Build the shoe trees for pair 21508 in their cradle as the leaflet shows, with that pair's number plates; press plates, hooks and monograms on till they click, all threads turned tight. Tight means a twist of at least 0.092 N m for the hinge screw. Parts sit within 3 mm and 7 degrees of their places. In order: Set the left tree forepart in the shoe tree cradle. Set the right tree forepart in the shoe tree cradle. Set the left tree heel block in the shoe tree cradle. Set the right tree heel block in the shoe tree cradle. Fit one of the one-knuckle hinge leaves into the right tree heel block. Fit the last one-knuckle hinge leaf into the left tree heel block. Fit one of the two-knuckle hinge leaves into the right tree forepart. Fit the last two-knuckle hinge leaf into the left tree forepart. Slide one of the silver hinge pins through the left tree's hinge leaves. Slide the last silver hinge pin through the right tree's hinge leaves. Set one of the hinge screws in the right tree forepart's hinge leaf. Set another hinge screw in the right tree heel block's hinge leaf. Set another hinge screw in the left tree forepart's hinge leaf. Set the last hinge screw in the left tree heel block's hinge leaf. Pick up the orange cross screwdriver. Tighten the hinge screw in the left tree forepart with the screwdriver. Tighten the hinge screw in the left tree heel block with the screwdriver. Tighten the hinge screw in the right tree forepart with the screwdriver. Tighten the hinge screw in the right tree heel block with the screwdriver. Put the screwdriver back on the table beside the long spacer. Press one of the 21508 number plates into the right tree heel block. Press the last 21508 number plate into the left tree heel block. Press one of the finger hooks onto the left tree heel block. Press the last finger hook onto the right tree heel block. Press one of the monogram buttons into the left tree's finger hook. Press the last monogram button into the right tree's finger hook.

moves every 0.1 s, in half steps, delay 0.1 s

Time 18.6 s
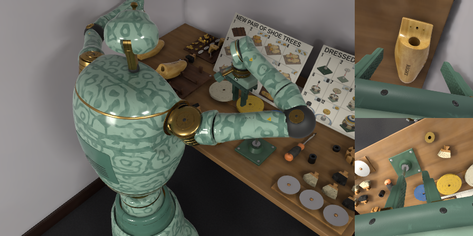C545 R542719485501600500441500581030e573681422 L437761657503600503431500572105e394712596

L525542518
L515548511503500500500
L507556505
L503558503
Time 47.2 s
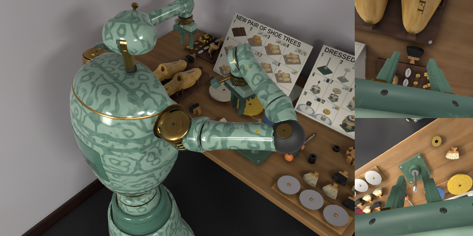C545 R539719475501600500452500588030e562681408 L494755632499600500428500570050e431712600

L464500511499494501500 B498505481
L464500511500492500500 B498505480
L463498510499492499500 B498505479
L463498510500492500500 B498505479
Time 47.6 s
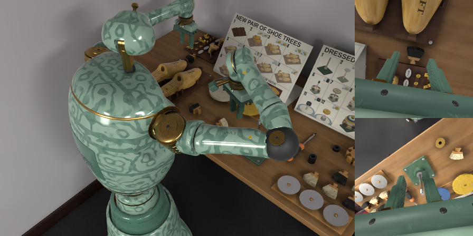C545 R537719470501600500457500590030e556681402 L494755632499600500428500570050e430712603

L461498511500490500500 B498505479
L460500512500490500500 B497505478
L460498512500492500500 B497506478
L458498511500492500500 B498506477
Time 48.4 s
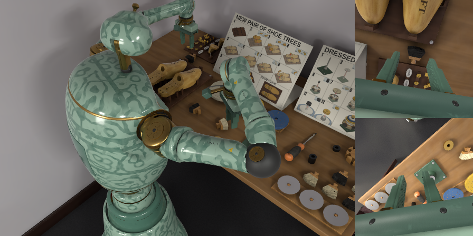C545 R532719459501600500469500595030e542681389 L495755632499600500428500570050e427711610

L454500512500490500500 B498506475
L455500513500490500500 B497506475
L455498513500490500500 B497506475
L453496513500490500500 B497506474
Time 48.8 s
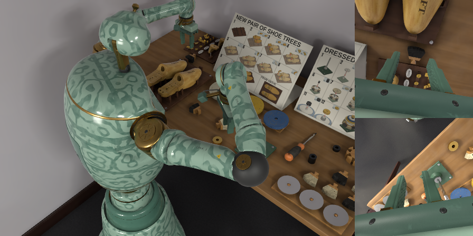C545 R529719453501600500476500597030e534681383 L495755632499600500428500570050e426710613

L453500513500490500500 B497506474
L454500512500490500500 B497507474
L454498512499490501500 B498507474
L453498513499490501500 B498506474
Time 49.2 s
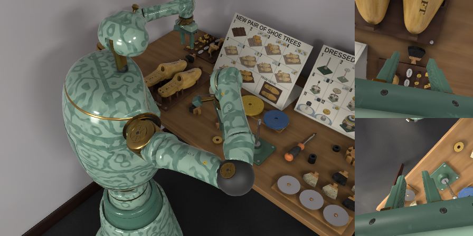C545 R525719448501600500483500599030e524681377 L495755632500600500428500570050e425709616

L454500515500490500500 B497506474
L453500513500490500500 B497506474
L453498513500490500500 B497507474
L455500513500490500500 B497507475
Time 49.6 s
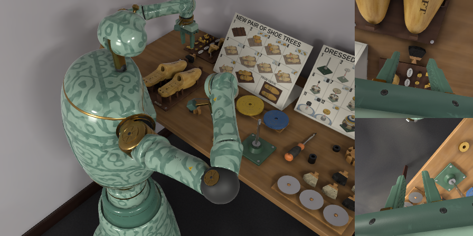C545 R520719442501600500491500600030e514681372 L495755631500600500429500570050e425707618

L454500515500490500500 B497506474
L453498513499490501500 B498506474
L454498512499490501500 B498506475
L457500512500490500500 B497506476
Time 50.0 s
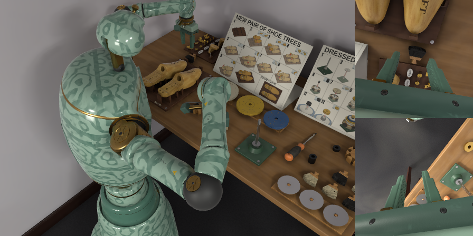C545 R516719437501600500499500600030e504681368 L495755631499600500429500570050e424704621

L455500513500490500500 B497506476
L455498513500492500500 B498506476
L458498514500492500500 B498506476
L461500511500492500500 B497506477
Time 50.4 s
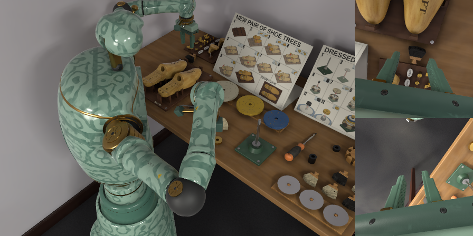C545 R511719433501600500506500600030e495681365 L495755631500600500429500570050e424700622

L460500512500490500500 B497505478
L460498512500490500500 B498505478
L461498511500492500500 B498505478
L464500511499492501500 B498505479
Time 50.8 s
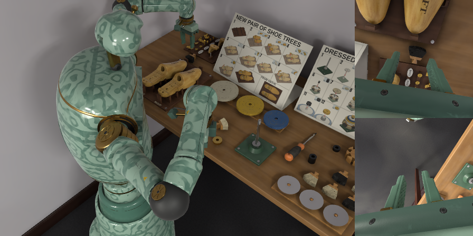C545 R506719429501600499512500599030e485681362 L495755631500600500429500570050e424696623

L463500512499492501500 B498505480
L464498511500492500500 B498505481
L466498510500494500500 B498505481
L468498510500494500500 B498505482
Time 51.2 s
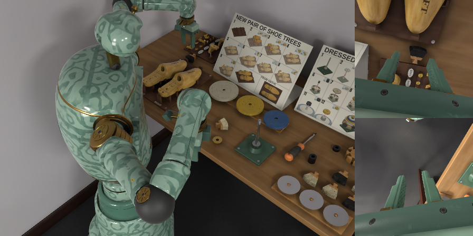C545 R501719426500600499518500598030e477681360 L496755631499600500429500570050e425692624

L471500510500494500500 B498504483
L471500510500494500500 B498504484
L471498507500494500500 B498504484
L473498509500494500500 B498504485
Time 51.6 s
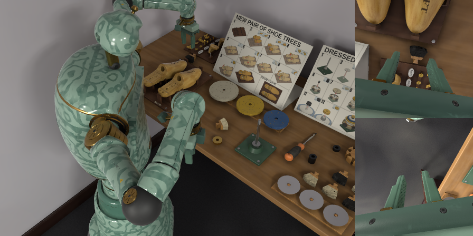C545 R497719424500600499523500597030e470681359 L496755631500600500429500571050e425689624

L474500507500494500500 B499503486
L477500507500494500500 B499503487
L478498506500494500500 B499503488
L480498508 B499503488
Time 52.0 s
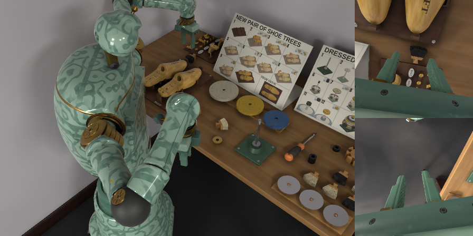C545 R494719422500600499527500596030e464681359 L496755631500600500429500571050e426687624

L481500506500496500500 B499502489
L483500505 B499502491
L484498504500496500500 B499502492
L486498505 B499502493
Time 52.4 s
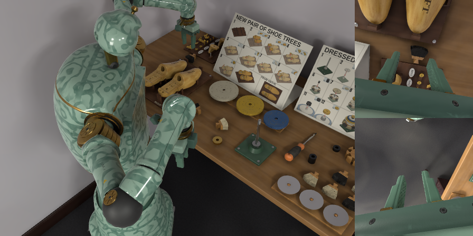C545 R492719421500600499530500595030e459681359 L496755631500600500429500571050e426685624

L488500505500498500500 B499502493
L491500502 B499501494
L491500502500498500500 B499501496
L493498501 B500501497
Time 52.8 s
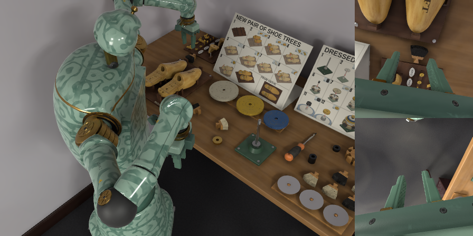C545 R490719420500600499532501595030e456681358 L496755631500600500430500571050e427684624

hold
L499500501 B500500499
hold
hold
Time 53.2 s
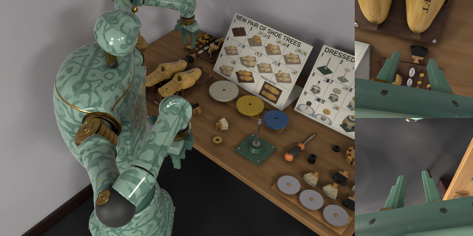C545 R489719420500600499533501594030e455681358 L496755631500600499430500571050e427684624

hold
hold
L500486503
L500478508
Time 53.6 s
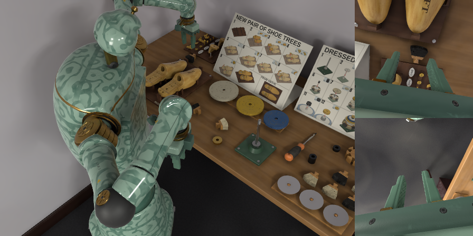C545 R489719420500600499533501594030e455681358 L496755631500600499430500571050e426684624

L499496525500496500500
L501522545500492500500
L500546568500490500500
L500556581500490500500
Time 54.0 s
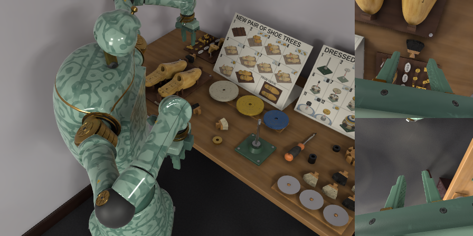C545 R489719420500600499533500594030e455681358 L496756638500600499427500568050e427684624

L499560588500490500500e532534511
L500560586503488500500e536536510
L501554578503488500500
L500546565503492500500
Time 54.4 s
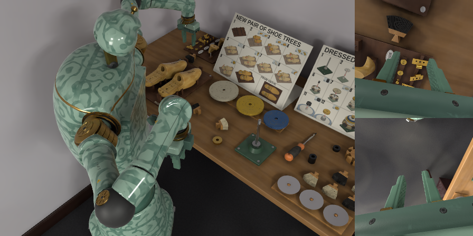C545 R489719420500600499533500594030e455681358 L496768656499600499422500562050e434690626

L498526540
L499508514501498499500
hold
hold
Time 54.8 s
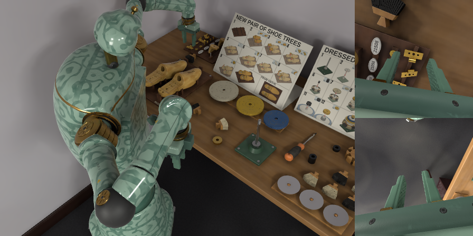C545 R489719420500600499533500594030e455681358 L496773663500600499420500560050e440694627

hold
hold
L499514501501502499492
L498528504
L500534503
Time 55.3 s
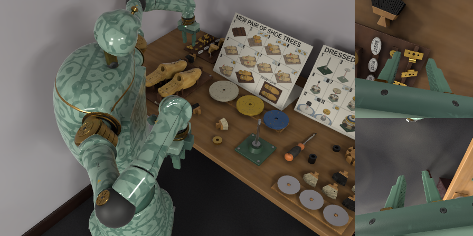C545 R489719420500600499533500594030e455681358 L496774663500600500420500560042e440694627

L500528500501500501500
L500516500
hold
hold
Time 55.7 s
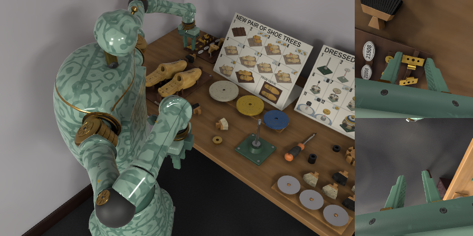C545 R489719420500600499533500594030e455681358 L496780663499600500420499560042e442695627

L500500500500500500485
hold
hold
hold
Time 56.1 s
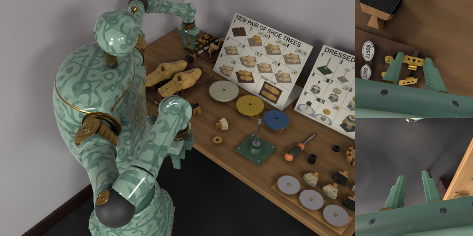C545 R489719420500600499533500594030e455681358 L496780663499600500420499560037e442695627

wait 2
L499482499
L499466499
L497472500
hold
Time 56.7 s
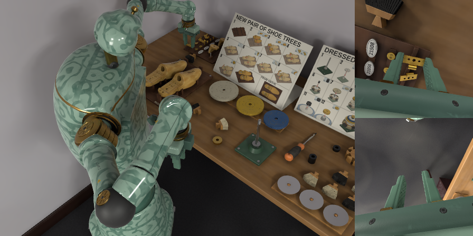C545 R489719420500600499533501594030e455681358 L496776663500600501420499560037e440694627

hold
hold
L500498500 B499500500
B495495500
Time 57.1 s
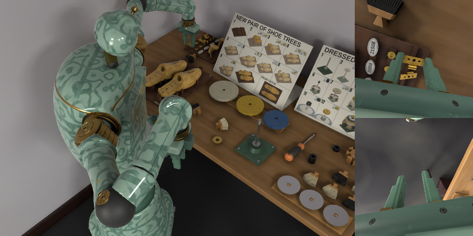C545 R489719420500600499533501594030e455681358 L496775663499600500420499560037e440694627

B487487500
B479479500
B472473500
B468469500
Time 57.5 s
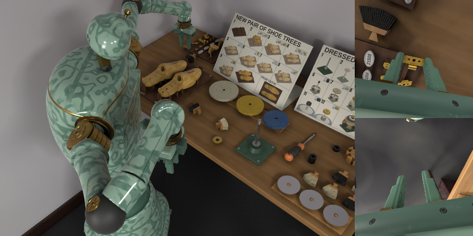C545 R482719414500600499533501594030e450681354 L489775658499600500420499560037e435694623

B468469500
B471472500
B477478500
B486487500
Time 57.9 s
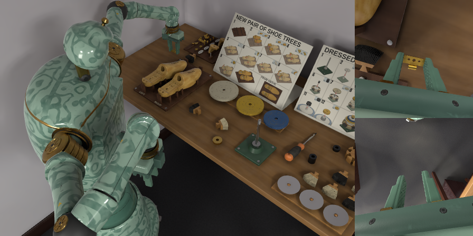C545 R468719403501600500533500594030e435681343 L475775647500600501420499560037e420694612

hold
hold
hold
hold
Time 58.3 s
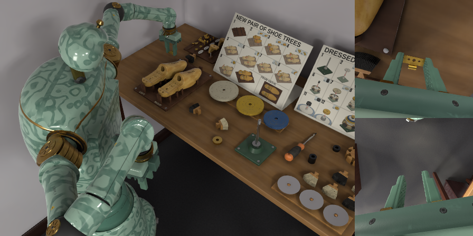C545 R466719402500600499533501594030e431681340 L473776645499600500420499560037e416694609

hold
hold
hold
L501476475500502500500
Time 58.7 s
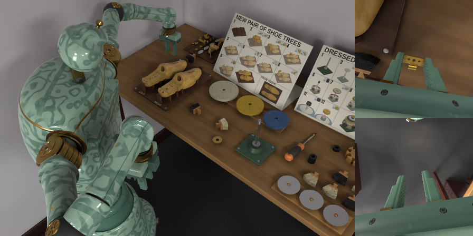C545 R466719402500600499533501594030e431681340 L473775645499600500420499560037e416694609

L503450446
L504434424500504500500
L504434412
L505442404497504500500
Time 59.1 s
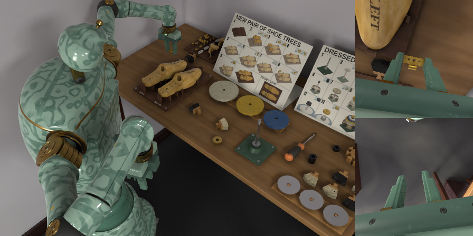C545 R465719402500600499533501594030e431681341 L474765634500600501422499562037e411689608

L506458397497506500500e478480493
L507472391499506501500e487488495
L507480388499506501500e497490497
L505490384e507490499
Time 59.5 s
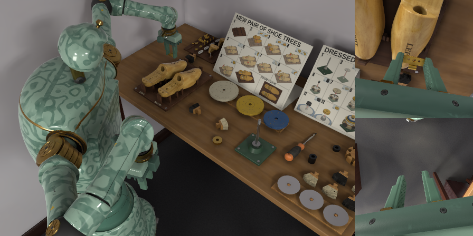C545 R465719402500600499533501594030e431681341 L475757612500600501424499565037e406684607

L505494384496504501500e515498502
L505498387497506500500e525506504
L507500391497506500500e532510506
L506508408497504500500e535514506
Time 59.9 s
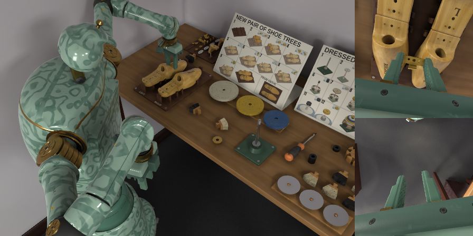C545 R466719402500600499533501594030e431681341 L476756589500600501426499568037e408684607

L503518427497504500500e535518506
L501530445
L501538459
L501528477
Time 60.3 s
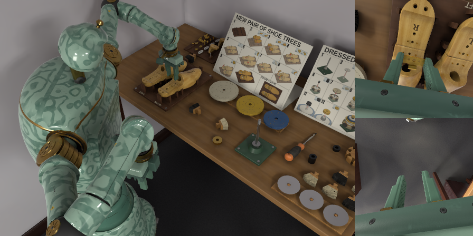C545 R466719402500600499533501594030e431681341 L477761574500600500428500569037e416687608

L500510492500502500500
hold
L499498501500500500500
L500500500
L497502497
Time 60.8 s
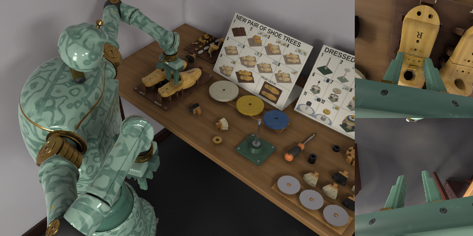C545 R466719402500600499533500594030e431681341 L477763573500600500428500570037e418689609

L494506497
L493508495
L492508494
L492508494501500501500
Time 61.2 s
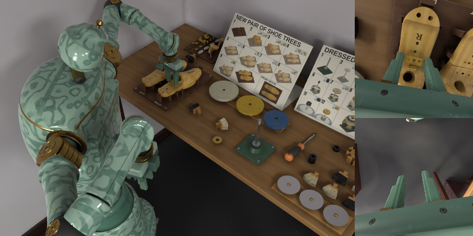C545 R466719402500600499533500594030e431681341 L477765572500600500428500570037e418689609

L493508495501498501500
L496506496
L497504497
L499504499
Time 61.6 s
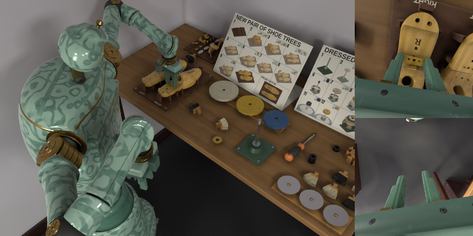C545 R466719402500600499533500594030e431681341 L475766571499600500428499569037e419689609

L499506499
L500510500
L499510501
L499508501
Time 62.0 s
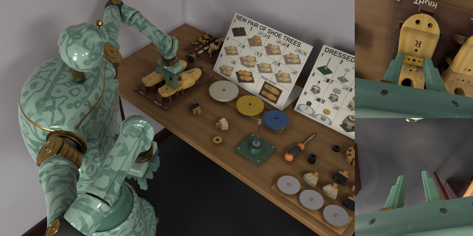C545 R466719402500600499533500594030e431681341 L475768571499600500428499569037e419689609

hold
L500500500
hold
hold
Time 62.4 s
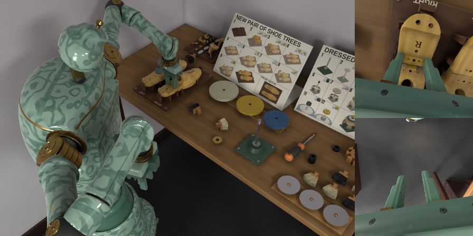C545 R466719402500600499533500594030e431681341 L475768571499600500428499569037e420689609

L499500499
hold
hold
L499500499500500500510
L499500499500500500509
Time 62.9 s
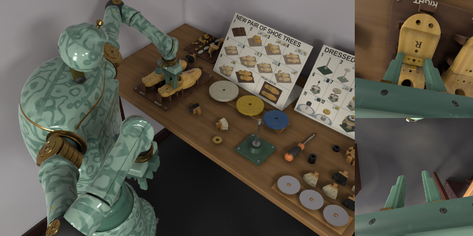C545 R466719402500600499533500594030e431681341 L475768571499600500428499569037e420689609

hold
hold
L500494503
L500474506
L501454510500500500496
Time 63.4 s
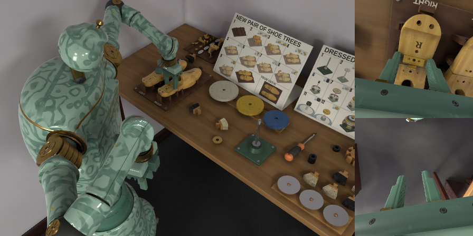C545 R466719402500600499533500594030e431681341 L475768571499600500428499569046e419689609

L504448529500498500500
L508452547500496500495
L512466567500496500500
L516480580500496500493
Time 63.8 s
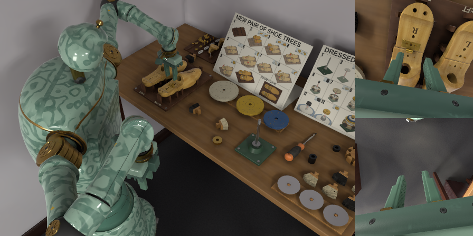C545 R466719402500600499533500594030e431681341 L476758576499600500427499568037e415685608

L518492594500494500500e486500499
L518500603500492500493e493508501
L519508607500492500500e500512503
L519514607501492499494e511514503
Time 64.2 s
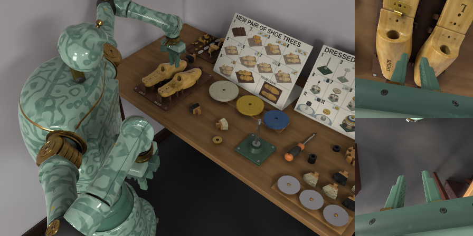C545 R466719402500600499533500594030e431681341 L480756595499600499424500565023e411684608

L519520604501494499500e518520505
L519528604501494499494
L519536601503492500500
L518542600503492500496
